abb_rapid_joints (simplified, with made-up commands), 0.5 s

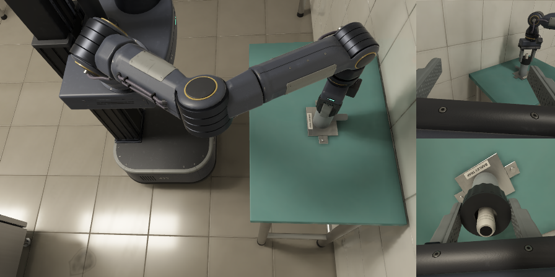R joints 32 66 63 64 106 -87 -130, 605 -270 930, 0 0 -100, 42 91 0, 57. L joints 48 -23 -8 143 75 79 43, 315 237 1180, 81 -58 -7, -58 -81 -3, 110. Torso joints 541. Base. Camera 399 -706 1721, -11 39 -91, 99 4 -11
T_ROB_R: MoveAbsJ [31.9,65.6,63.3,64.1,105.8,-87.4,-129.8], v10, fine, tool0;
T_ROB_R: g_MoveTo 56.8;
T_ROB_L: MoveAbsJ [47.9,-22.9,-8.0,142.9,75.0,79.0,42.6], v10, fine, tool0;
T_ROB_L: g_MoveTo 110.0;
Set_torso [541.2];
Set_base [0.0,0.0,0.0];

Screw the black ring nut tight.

T_ROB_R: MoveAbsJ [31.0,64.3,60.0,63.9,108.6,-85.5,-73.6], v30, fine, tool0;
T_ROB_R: g_MoveTo 46.9;
T_ROB_L: MoveAbsJ [47.9,-22.6,-8.1,143.0,75.0,78.9,42.2], v10, fine, tool0;
Set_torso [542.6];
Set_base [0.0,0.1,0.0];
